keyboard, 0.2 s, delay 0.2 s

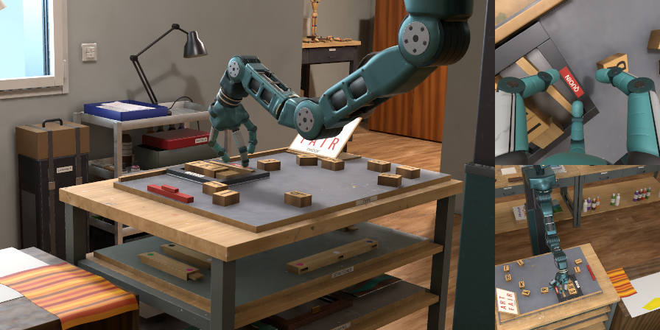R -7 428 2046, 26 93 27, 94 -19 -28, 58, tips 0 -37 152, 32 19 152, -32 19 152. Base. Camera 1347, 1 22 98, 100 -3 0

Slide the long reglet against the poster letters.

> a4 f3 s5
